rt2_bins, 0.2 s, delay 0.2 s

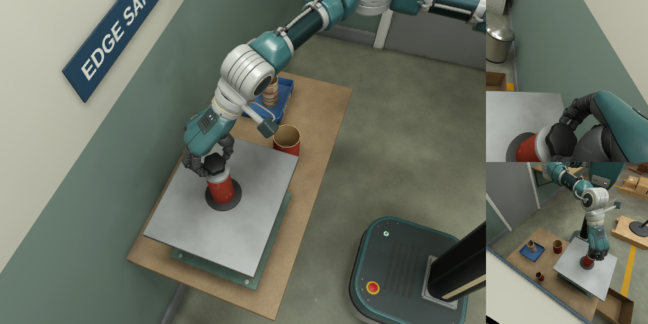R 603 200 1058, 0 0 -100, 63 77 0, 40, tips 14 18 124, 25 74 126, 6 74 125, -9 40 58, -21 40 52. Base. Camera 345 521 1758, 25 -42 -87, -92 -38 -8

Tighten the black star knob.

0 128 128 129 129 128 96 187 128 128 128 128 128 128 128 128 128 127 129 127 128 128 128 128 128 128
